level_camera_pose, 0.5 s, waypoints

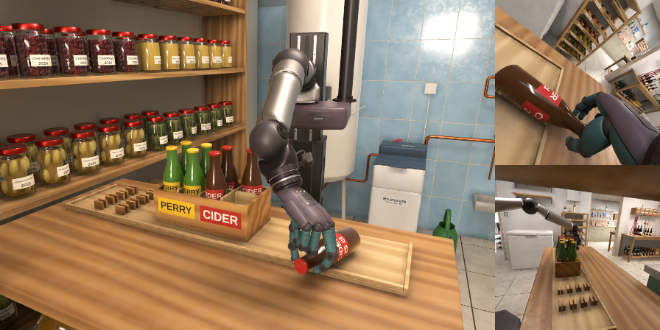R 111 358 587, -10 99 -11, 71 0 -70, 40, tips 15 19 125, 24 74 125, 6 74 125, -10 40 66, -22 39 60. Camera 410, 0 28 96, 100 0 0
R528589397490599489571500430040t500500500i500500500m500500500r500500500l500500500

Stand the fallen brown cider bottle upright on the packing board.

R528589397490599489571500430020t500511500i500490500m500490500l501500500
